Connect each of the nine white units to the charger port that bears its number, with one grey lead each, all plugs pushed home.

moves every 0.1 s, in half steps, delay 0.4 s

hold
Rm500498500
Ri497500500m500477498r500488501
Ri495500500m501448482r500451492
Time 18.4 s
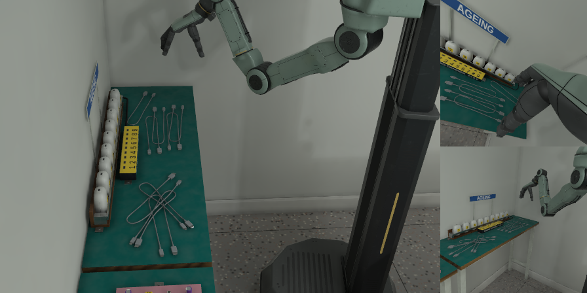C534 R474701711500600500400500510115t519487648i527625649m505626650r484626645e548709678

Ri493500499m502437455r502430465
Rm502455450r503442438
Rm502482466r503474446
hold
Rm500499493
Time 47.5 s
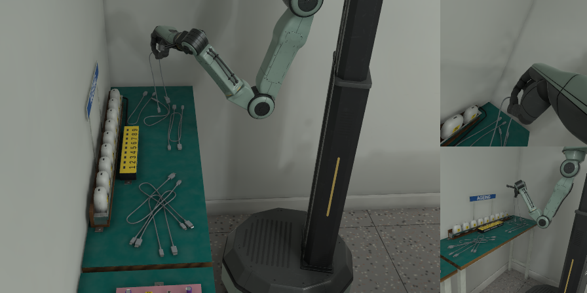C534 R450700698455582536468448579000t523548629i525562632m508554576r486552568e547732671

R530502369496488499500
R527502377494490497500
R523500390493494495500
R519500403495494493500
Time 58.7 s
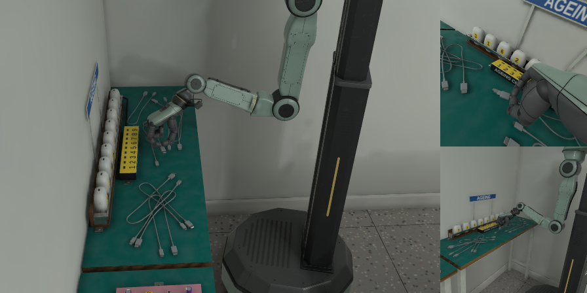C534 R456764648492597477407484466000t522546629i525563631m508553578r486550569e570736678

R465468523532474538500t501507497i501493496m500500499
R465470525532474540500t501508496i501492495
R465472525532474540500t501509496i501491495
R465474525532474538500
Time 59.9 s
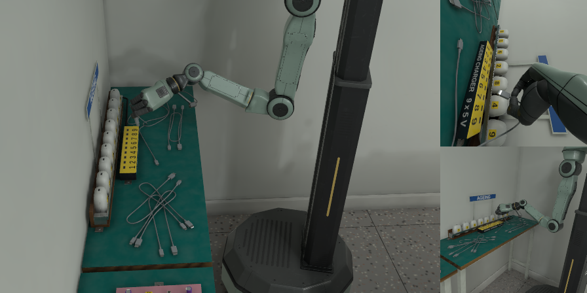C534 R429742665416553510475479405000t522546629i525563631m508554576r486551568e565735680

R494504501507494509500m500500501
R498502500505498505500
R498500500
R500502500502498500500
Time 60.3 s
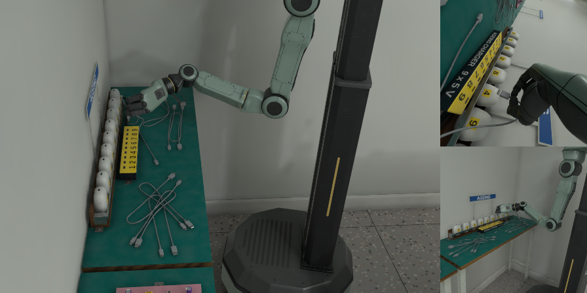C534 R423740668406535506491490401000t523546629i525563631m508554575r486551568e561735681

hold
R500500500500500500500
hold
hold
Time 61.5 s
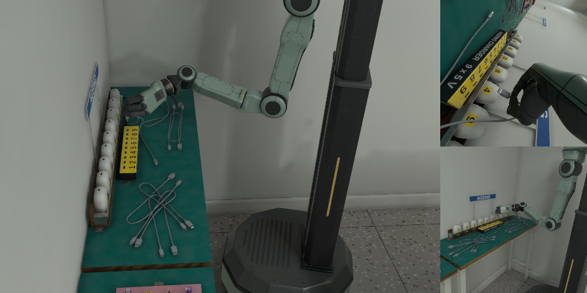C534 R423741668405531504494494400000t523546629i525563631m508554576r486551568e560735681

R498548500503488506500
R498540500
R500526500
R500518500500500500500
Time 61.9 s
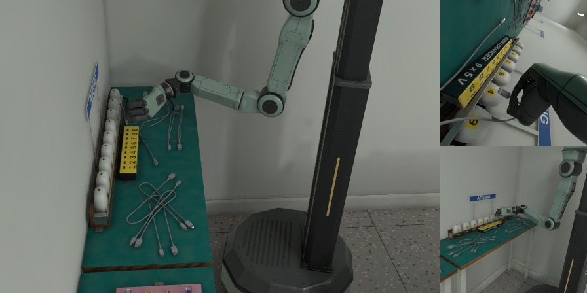C534 R422748668403522490510498401000t523546629i525563631m508554576r486551568e556734683

R500514498
R500512500
R500514500
R500512500
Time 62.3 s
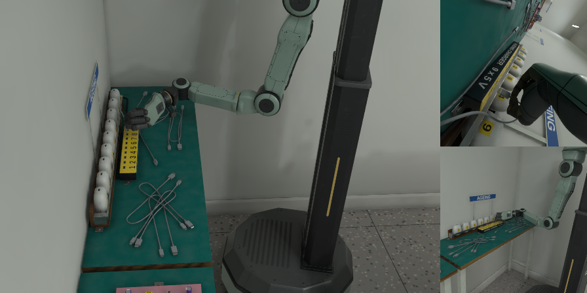C534 R422754668403521488512498401000t523546629i525563631m508554576r486551568e555734683

R502512500
Rt501505497i501495497
R500510500t501506497i501494497
Rt501507496i501493496
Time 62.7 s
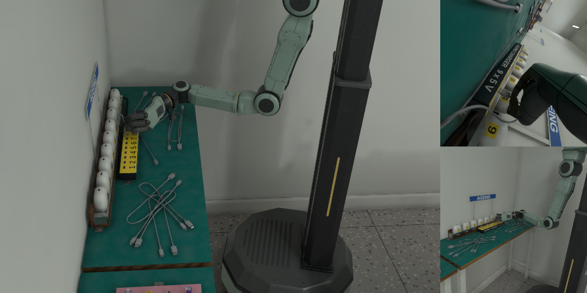C534 R422757668403520488512498401000t522546629i525563631m508554576r486551568e555734683

Rt502508496i502492496
Rt502509495i502492495
hold
Ri501491495m500500499
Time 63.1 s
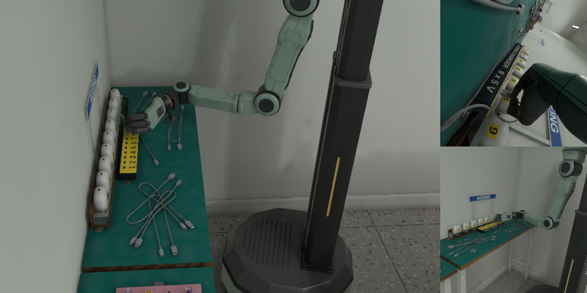C534 R422757668403520488512498401000t522546629i525563631m508554576r486551568e555734683

hold
R502510500t502513493i502488493m500500501
R504516499t503517490i503484489m500500501
R504520499t504517489i504483489
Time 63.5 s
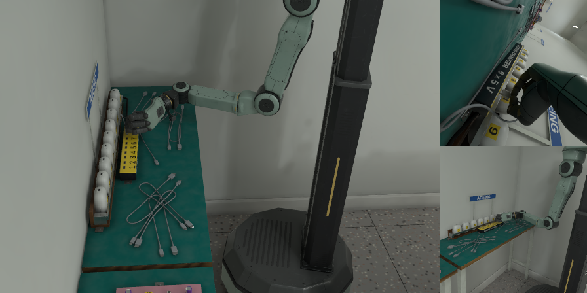C534 R422757667403521488512498401000t522546629i526563631m508554576r486551568e555734683

R502526500t503518489i504482488m500500499
R500524500
R500526500
R500528500
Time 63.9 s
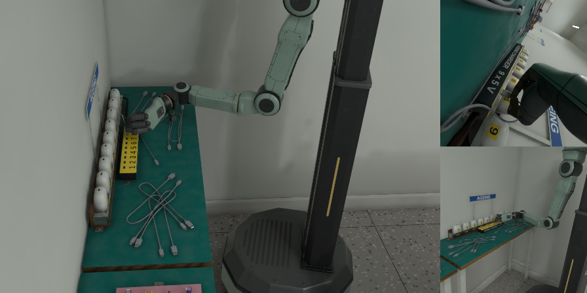C534 R422758668403520488512498401000t522546629i525563631m508554576r486551568e555734683

hold
hold
hold
R498518498
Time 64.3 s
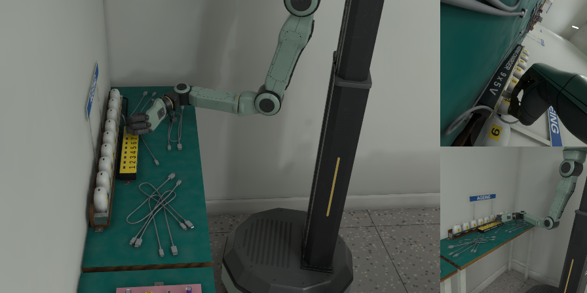C534 R422759668403520488512498401000t521547629i525563631m508554576r486551568e555734683

R500510498i504482488
R498504498t503513493i503488492m500499503r500499502
R498500500t502506497i501496496m500499507r500497507
R500498500t501498499i499505499m499499512r500499509
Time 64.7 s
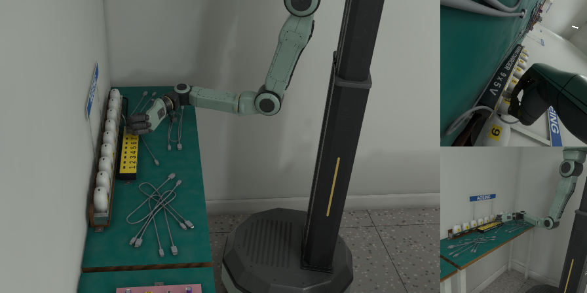C534 R423759668403520488512498401000t521547629i525563631m508554576r486551568e555734683

Rt501493500i499510500r500500508
R500498498t501491500i499511500m500500506r500499506
Rt500494500i499506500m500500503
Rt500498500
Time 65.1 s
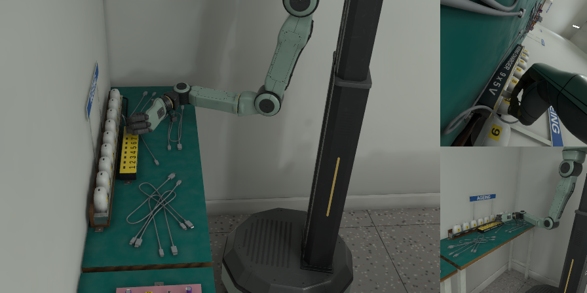C534 R422759668403521488512498401000t522547628i525564630m508552583r487549574e556734683

Ri500499500
hold
hold
R512494500
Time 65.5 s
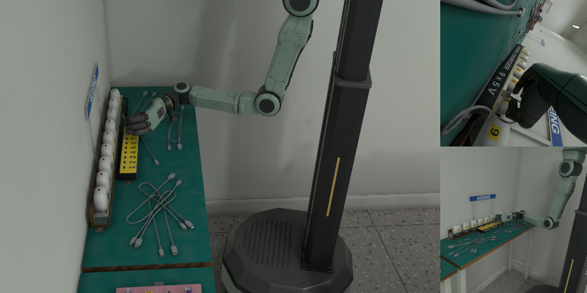C534 R422758667403521488512498401005t522539628i524574630m508552590r487548580e556734683

R528488500
R542484494497504494500
R548484485492508489500
R546486480487514480500
R537490477480520470500
R529494476477522467500
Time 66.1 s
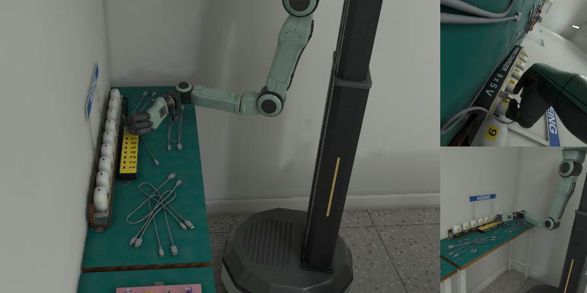C534 R426757667403522488511498401005t522539628i524574630m508552590r487548580e562735682

R525496476479522467500
R521498477479522467500
R519500477477522467500
R517502477477522467500
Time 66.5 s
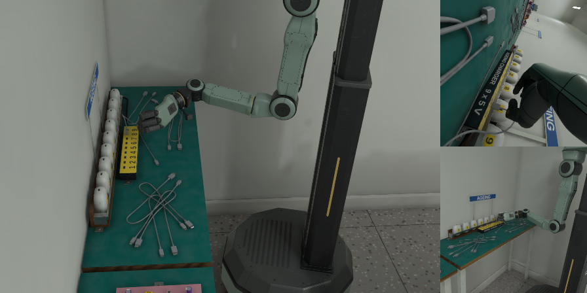C534 R436755663408538497497485401005t522539628i524574630m508552590r487548580e572736679

R515504478477522467500
R513504478477524467500
R513504476477524465500
R511508476477524463500
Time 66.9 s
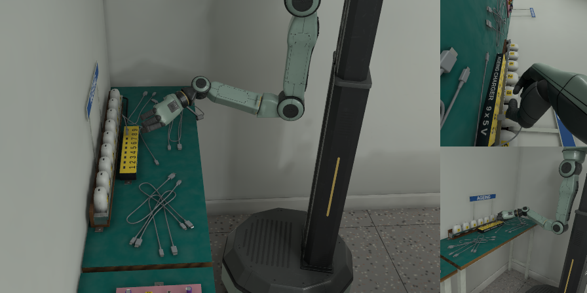C534 R442756658423564504472472408004t522539628i524574630m508552590r487548580e576736678

R509508479475524463500
R511510476474526461500
R511514476474528459500
R509516479474528457500
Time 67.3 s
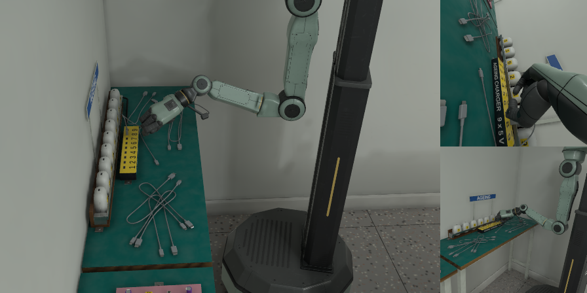C534 R445757653441581504451468419004t522539628i524574630m508552590r487548580e574736679

R507518479472526457500
R505520479472526459500
R505526481474528459500
R504522485479524467500
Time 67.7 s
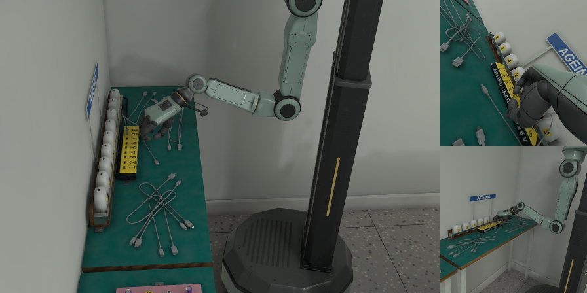C534 R449761647472596495424475441004t522539628i524574630m508552590r487548580e568736678

R501516492487514478500
R499512496492508487500
R500506498495504495500
R502502500498502498500
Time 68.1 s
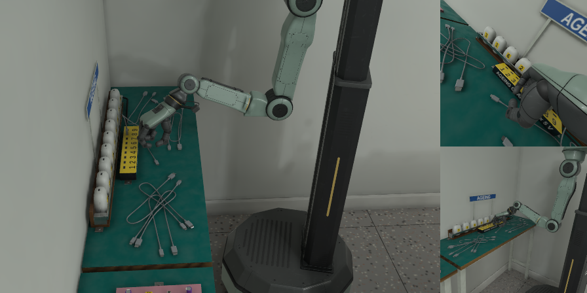C534 R451766643496598480409488459004t522539628i524574630m508552590r487548580e561735678

hold
R500502500
hold
hold
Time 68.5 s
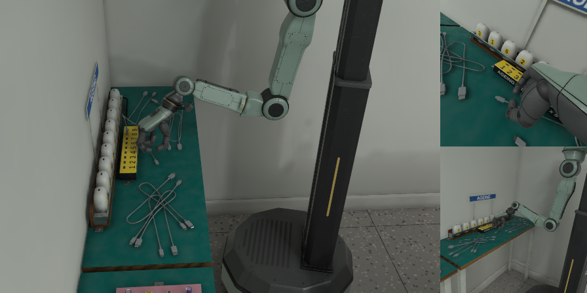C534 R452768641504597474406494465004t522539628i524574630m508552590r487548580e560735677

hold
R499508496500494498500
R499520494500488498500
R499526494
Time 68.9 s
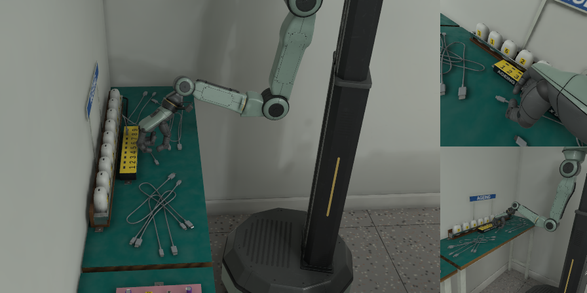C534 R452769641504597474406494465004t522539628i524574630m508552590r487548580e560735677

R499528496
R501524496
R501516496
R502508498
